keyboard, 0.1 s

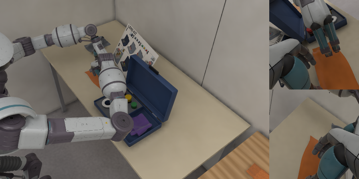R -223 1186 1265, 3 100 1, -51 1 86, 64, tips 21 16 153, 30 100 155, 6 100 154. L -212 1188 1391, -2 100 -2, -70 0 71, 64, tips 21 -16 153, 30 -100 154, 5 -100 154. Base. Camera 1263, 1 72 70, 100 -2 0

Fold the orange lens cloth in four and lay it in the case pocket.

R> a3 f2 w5 q2 L> d3 f2 s5 e2
